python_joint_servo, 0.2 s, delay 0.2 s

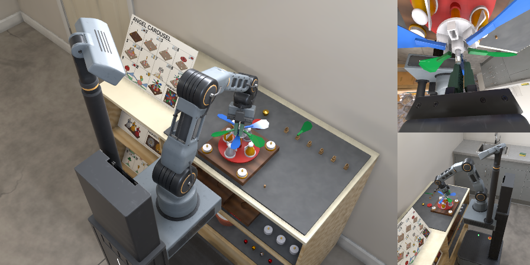R joints -7 19 111 -10 76 163, 397 7 188, -40 -22 -89, 48 -88 0, 7. Torso joints 496. Base. Camera -457 -639 1421, 46 46 -76, 69 -72 -2
arm.servo_j([-0.116, 0.328, 1.945, -0.178, 1.320, 2.844])
arm.gripper.move(0.007)
torso.move(0.496)
base.move(0.000, 0.000, 0.000)

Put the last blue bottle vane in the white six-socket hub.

arm.servo_j([-0.120, 0.338, 1.957, -0.197, 1.290, 2.818])
arm.gripper.move(0.006)
